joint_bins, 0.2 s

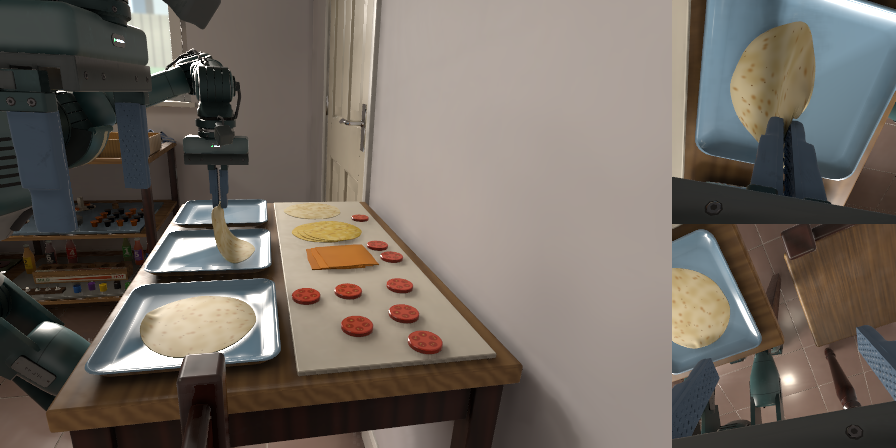R joints 134 60 -106 107 -63 105 -133, 384 -290 233, -1 0 -100, 0 -100 0, 110. L joints 116 44 -105 121 108 -84 -8, 366 147 107, 0 0 -100, -99 -14 0, 4. Torso joints 265. Base. Camera 546 -599 310, 5 95 -31, 100 -4 3

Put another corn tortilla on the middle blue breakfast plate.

128 128 128 128 128 128 128 255 120 130 123 148 114 139 146 14 128 128 128 128
